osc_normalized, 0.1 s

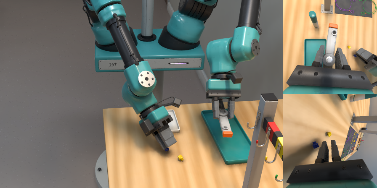R 771 -10 47, 60 48 -64, 50 40 77, 12. L 763 152 140, 64 -5 -77, -8 -100 0, 32. Camera 1777 -190 868, -84 8 -54, 8 100 2

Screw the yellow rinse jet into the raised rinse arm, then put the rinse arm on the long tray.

[0.006, 0.031, -0.026, -0.001, -0.001, -0.013, 0.75, 0.000, 0.000, 0.000, 0.000, 0.000, 0.000, 1.00]
